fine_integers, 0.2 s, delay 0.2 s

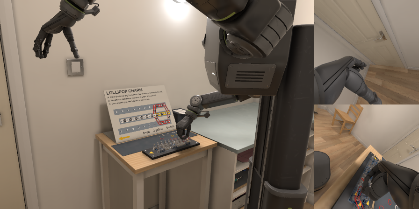R 177 -353 42, 0 0 -100, 77 64 0, 0, tips 14 35 91, 16 44 92, 6 37 57, -8 35 50, -18 34 46. L 569 71 461, 0 0 -100, -100 0 0, 81, tips 13 10 103, 18 -89 104, 3 -89 105, -11 -90 102, -24 -88 86. Base. Camera 238 682 466, 7 -97 -23, -100 -8 1
17694,-35274,4195,-13381,-28417,-20,0,1436,3518,9133,1573,4395,9232,555,3657,5675,-848,3495,5032,-1820,3379,4591,56857,7071,46058,22215,-22210,-39,8060,1263,1031,10331,1774,-8900,10427,334,-8950,10525,-1054,-9011,10209,-2364,-8787,8574,0,0,0

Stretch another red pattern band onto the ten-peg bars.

15996,-36049,4224,-13389,-28410,-10,0,1528,3959,8852,1672,3898,8939,549,3671,5613,-861,3494,4953,-1758,3376,4529,56838,7079,46064,22216,-22213,-55,8060,1263,1031,10331,1774,-8900,10427,334,-8950,10525,-1054,-9011,10209,-2364,-8787,8574,-10,3,-3
